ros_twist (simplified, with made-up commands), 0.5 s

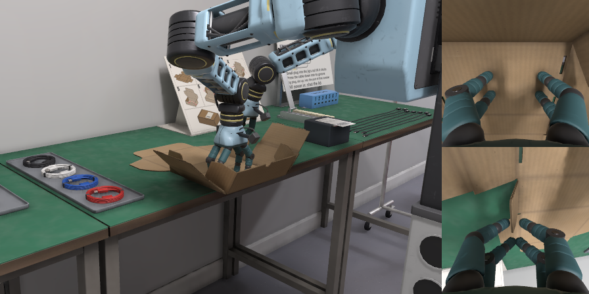R 588 -136 64, 34 12 -93, 3 99 14, 14, tips 19 -16 131, 19 14 131, -19 7 132, -19 -7 132. L 447 27 17, -1 0 -100, 4 100 0, 70, tips 19 43 131, 19 -43 131, -19 -43 131, -19 43 131. Base. Camera -353 907 426, 66 -70 -27, -72 -69 3

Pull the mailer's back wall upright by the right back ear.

right_twist: {linear: {x: 0.000, y: 0.000, z: 0.000}, angular: {x: 0.00, y: 0.00, z: 0.00}}
right_gripper: {position: 0.000}
right_thumb: {thumb_x: 0.000, thumb_y: 0.020, thumb_z: 0.001}
right_index: {index_x: 0.000, index_y: -0.018, index_z: 0.000}
right_middle: {middle_x: 0.000, middle_y: -0.002, middle_z: -0.001}
right_ring: {ring_x: 0.000, ring_y: 0.001, ring_z: -0.001}
left_twist: {linear: {x: 0.000, y: 0.000, z: 0.000}, angular: {x: 0.00, y: 0.00, z: 0.00}}
left_gripper: {position: 0.070}
left_thumb: {thumb_x: 0.000, thumb_y: 0.000, thumb_z: 0.000}
left_index: {index_x: 0.000, index_y: 0.000, index_z: 0.000}
left_middle: {middle_x: 0.000, middle_y: 0.000, middle_z: 0.000}
left_ring: {ring_x: 0.000, ring_y: 0.000, ring_z: 0.000}
cmd_vel: {linear: {x: 0.000, y: 0.000}, angular: {z: 0.000}}
